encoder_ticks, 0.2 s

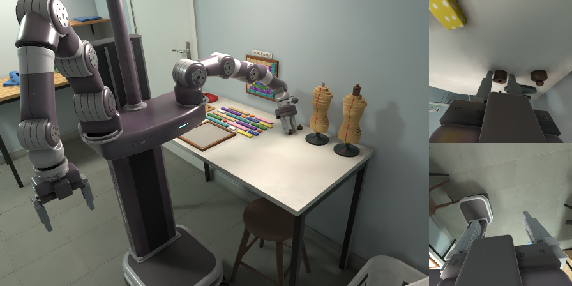R joints 41 17 12 119 0 32 -41, 306 -400 1006, 0 0 -100, 0 -100 0, 94. L joints 88 91 10 27 -146 -70 -130, 193 682 778, 53 -23 -82, 40 91 1, 35. Torso joints 743. Base. Camera 1003 -499 1514, -67 56 -49, 67 74 -6
2511,2241,2182,3407,2048,2411,1584,94,3054,3078,2164,2358,391,1248,573,35,743,0,0,2048

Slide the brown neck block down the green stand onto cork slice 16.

2511,2241,2182,3407,2048,2411,1584,94,3055,3078,2164,2359,391,1248,573,16,743,0,0,2048
